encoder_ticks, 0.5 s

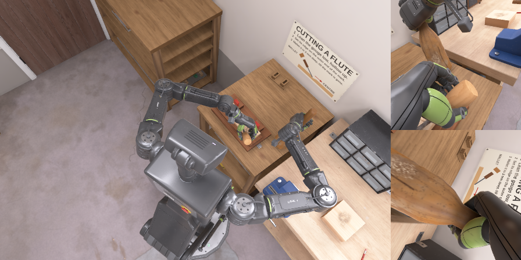R joints 80 49 -88 104 28 -68 1, 605 -272 1018, 48 -68 -56, 71 67 -20, 0, tips 15 48 119, 21 52 125, 5 48 123, -13 47 122, -27 49 109. L joints 74 31 -85 103 89 -44 22, 405 -63 979, -37 -32 -87, -60 80 -4, 32, tips 14 -23 124, 22 -71 125, 4 -69 125, -12 -66 121, -28 -67 109. Torso joints 464. Base. Camera -173 -203 2278, 33 26 -91, 59 -81 -2
2956,2601,1049,3234,2366,1276,2058,0,15,48,119,21,52,125,5,48,123,-13,47,122,-27,49,109,2893,2397,1076,3223,3066,1552,2302,32,14,-23,124,22,-71,125,4,-69,125,-12,-66,121,-28,-67,109,464,0,0,2048

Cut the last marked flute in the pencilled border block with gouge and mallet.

2985,2598,1072,3185,2475,1281,2003,0,23,84,94,18,23,109,6,36,117,-13,47,122,-28,50,109,2893,2398,1076,3225,3065,1552,2304,17,19,-59,111,21,-49,118,4,-60,122,-12,-62,120,-28,-68,109,464,0,0,2048
